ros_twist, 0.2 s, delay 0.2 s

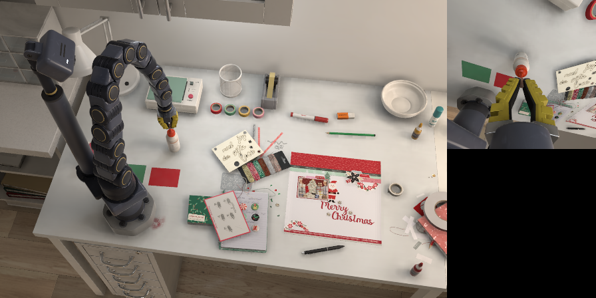R 251 123 151, 1 0 -100, 89 -46 1, 1. Camera -135 -776 1501, 29 45 -85, 81 -59 -3

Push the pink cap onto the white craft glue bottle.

twist: {linear: {x: -0.001, y: -0.002, z: -0.024}, angular: {x: 0.00, y: 0.00, z: 0.00}}
gripper: {position: 0.000}
